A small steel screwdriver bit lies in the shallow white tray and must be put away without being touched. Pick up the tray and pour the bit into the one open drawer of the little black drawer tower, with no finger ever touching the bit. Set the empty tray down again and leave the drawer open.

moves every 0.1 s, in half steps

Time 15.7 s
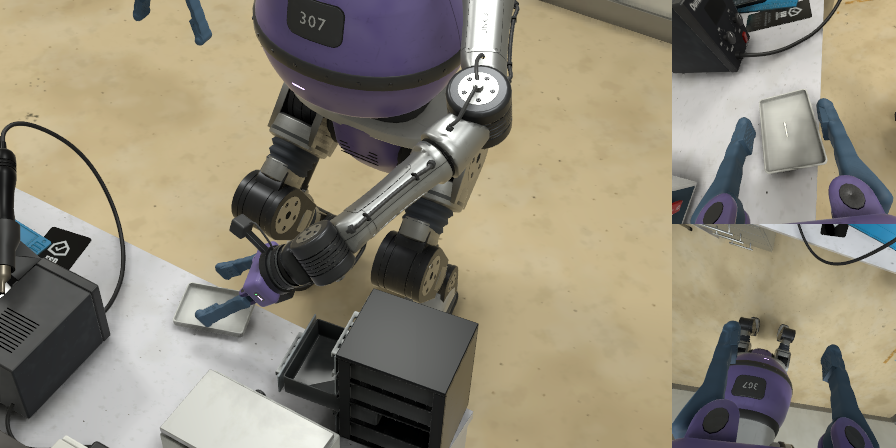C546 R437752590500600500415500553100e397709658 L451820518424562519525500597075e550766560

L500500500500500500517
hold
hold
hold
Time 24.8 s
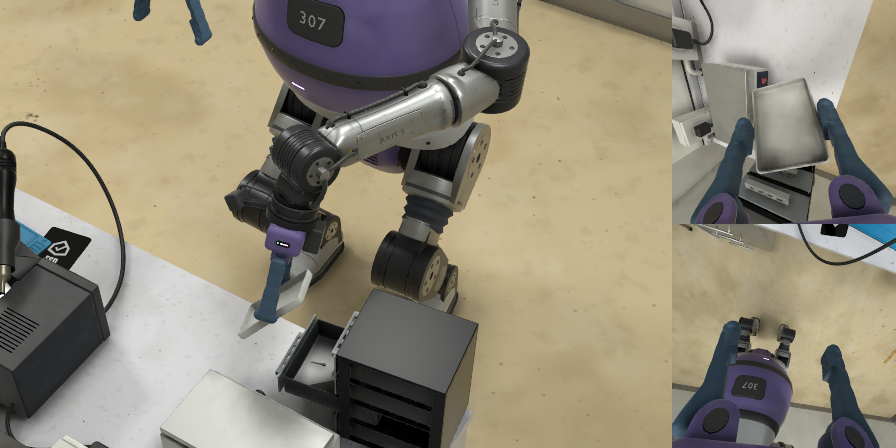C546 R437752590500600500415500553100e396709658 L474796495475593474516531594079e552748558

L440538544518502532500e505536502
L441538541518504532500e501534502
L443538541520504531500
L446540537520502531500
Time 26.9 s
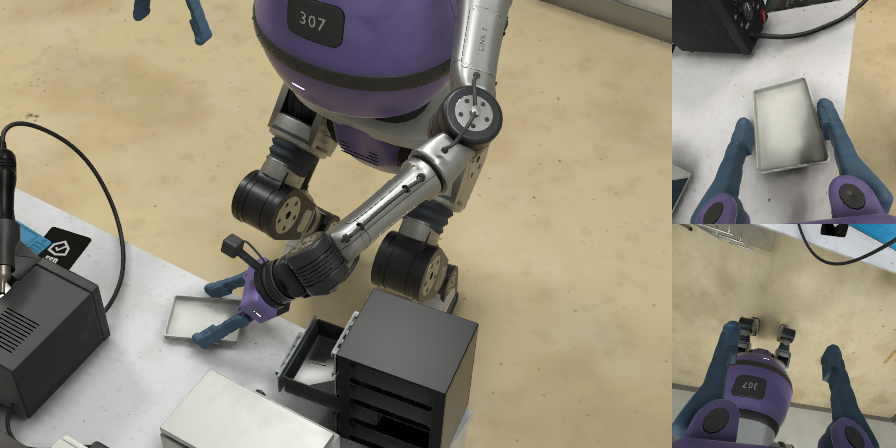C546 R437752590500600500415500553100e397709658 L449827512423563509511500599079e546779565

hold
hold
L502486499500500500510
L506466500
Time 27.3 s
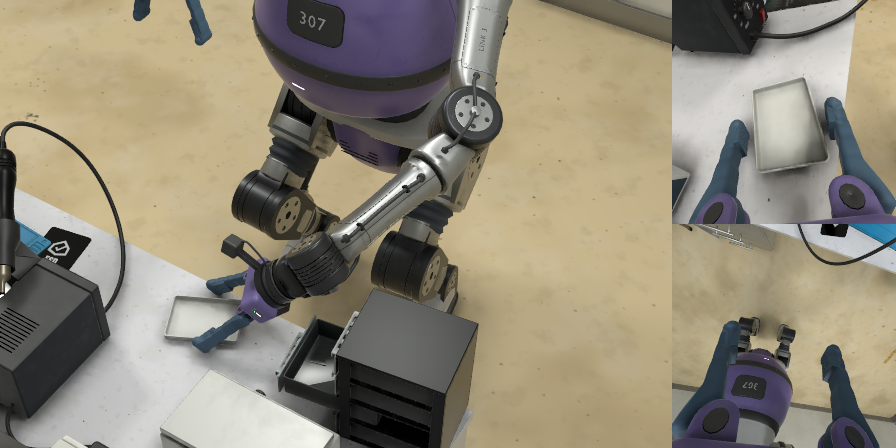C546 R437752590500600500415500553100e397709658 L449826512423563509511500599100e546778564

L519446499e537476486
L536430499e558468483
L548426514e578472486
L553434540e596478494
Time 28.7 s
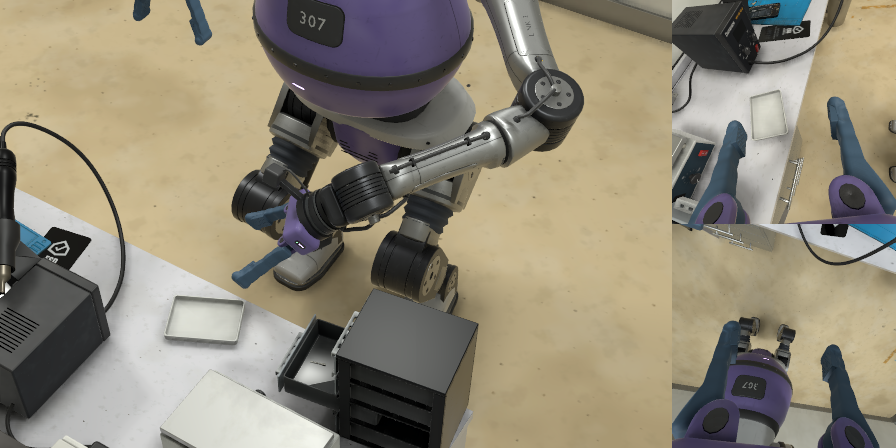C546 R437752590500600500415500553100e397709658 L464803523423563509511500599100e574769562

L500500500
hold
hold
hold
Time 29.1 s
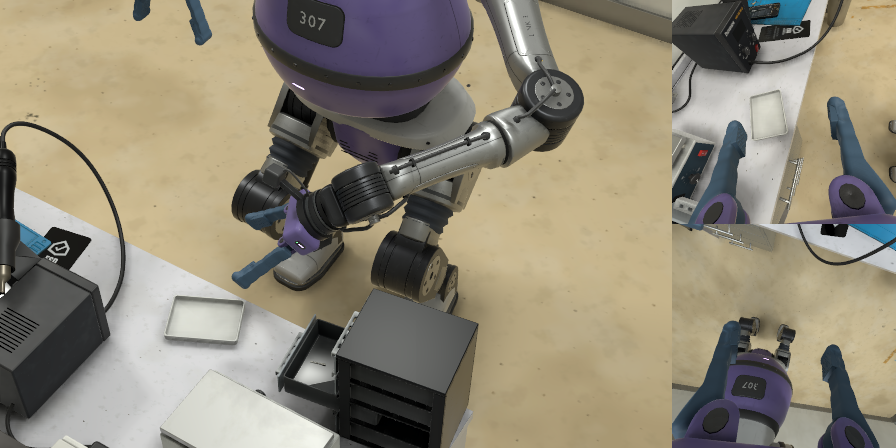C546 R437752590500600500415500553100e397709658 L464803523423563509511500599100e574769562

hold
hold
hold
hold
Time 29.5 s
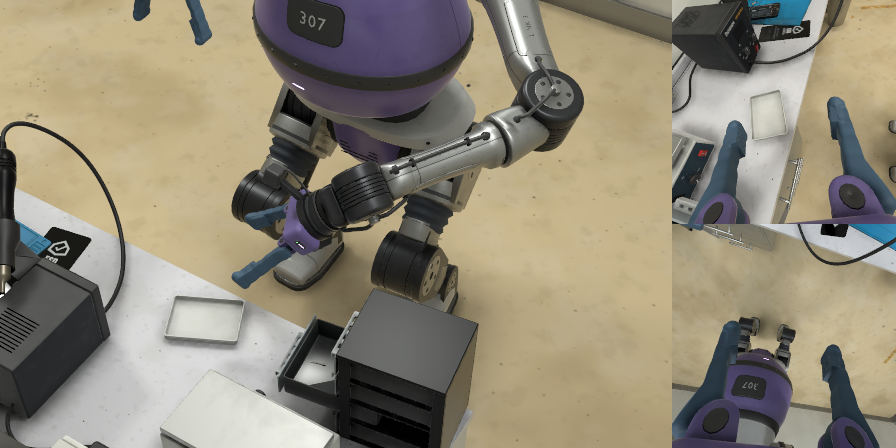C546 R437752590500600500415500553100e397709658 L464803523423563509511500599100e574769562

done
